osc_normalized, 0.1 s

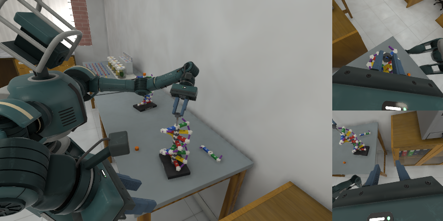R 480 -412 1132, 55 46 -70, 64 -77 0, 44. L 553 30 1079, -22 -68 -70, -95 30 0, 24. Base. Camera 529 -630 1429, -4 89 -46, 100 6 4

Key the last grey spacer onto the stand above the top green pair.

[0.000, 0.000, 0.000, 0.000, 0.000, 0.000, 0.20, 0.000, 0.001, -0.051, 0.000, 0.000, 0.000, 0.73, 0.000, 0.000, 0.000]
